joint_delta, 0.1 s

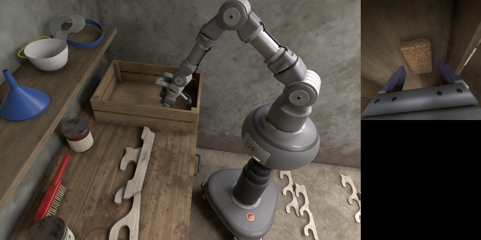R joints 60 51 10 108 4 -2 -22, 384 -426 862, 33 -26 -91, 62 79 0, 80. Torso joints 175. Camera 789 323 1690, -39 -56 -73, -85 53 5

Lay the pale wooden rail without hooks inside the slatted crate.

R508405507541502554506489
